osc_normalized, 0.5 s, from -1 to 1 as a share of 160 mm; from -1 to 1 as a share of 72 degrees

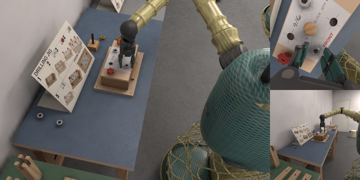R 601 -304 139, 0 0 -100, -99 -11 0, 48. Base. Camera 560 636 1115, -2 -61 -79, -99 -7 7

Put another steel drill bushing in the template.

[0.424, 0.499, 0.218, 0.000, 0.000, 0.000, 0.14, 0.000, 0.000, 0.000]
